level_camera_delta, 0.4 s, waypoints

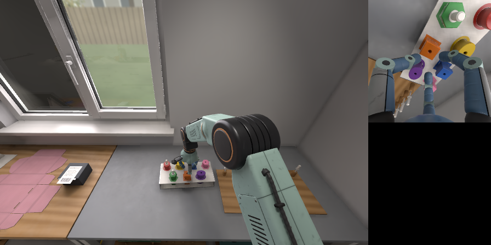R 25 658 481, -1 100 0, -6 -1 100, 40, tips 0 -26 144, 26 12 145, -27 12 145. Base. Camera 799, 0 58 81, 100 0 0

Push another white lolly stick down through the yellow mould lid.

R577466517499486499507t500495502i501503501m499503501 B500500500
